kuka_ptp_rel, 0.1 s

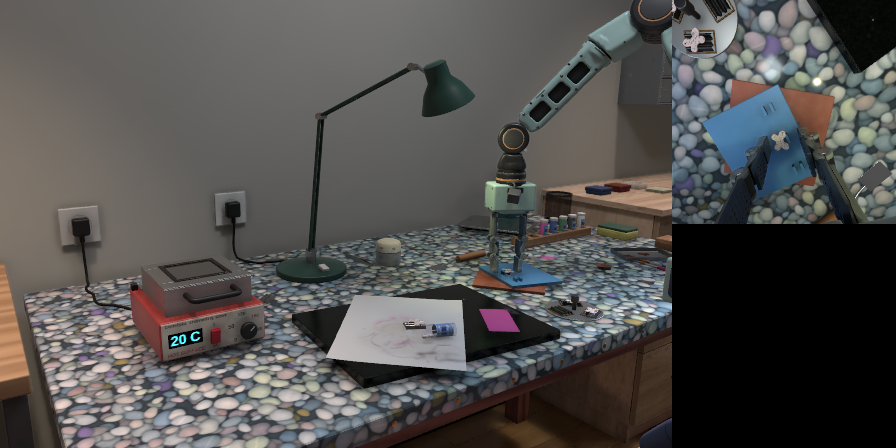R joints 2 34 31 111 -25 42 -110, 449 172 795, -1 0 -100, 46 89 0, 42. Torso joints 262. Base. Camera -431 1159 1176, 83 -51 -22, -52 -85 0

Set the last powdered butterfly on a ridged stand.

PTP_REL {A1 -0.10, A2 0.06, A3 -0.07, A4 0.13, A5 -0.09, A6 -0.19, A7 0.14}
